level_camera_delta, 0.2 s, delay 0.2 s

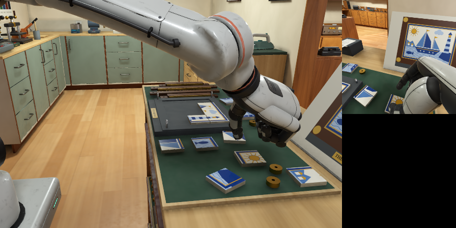R 188 262 576, -4 86 50, 99 -1 10, 23, tips 21 35 177, 22 98 178, 9 62 105, -14 57 94, -31 55 85. Base. Camera 346, 0 36 93, 100 -1 0

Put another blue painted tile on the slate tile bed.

R505507476500501500499t500500500i499499500m500500500r500500499l500500500 B500500500
